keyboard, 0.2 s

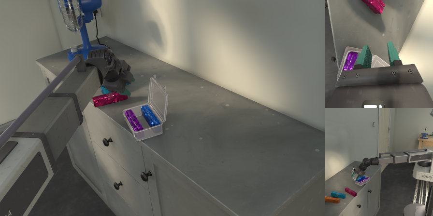R -179 537 1018, 23 79 56, 30 -61 74, 42. Base. Camera 644, -6 53 85, 99 10 0

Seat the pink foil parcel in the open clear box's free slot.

> a12 f10 w12 k5 q6 j2
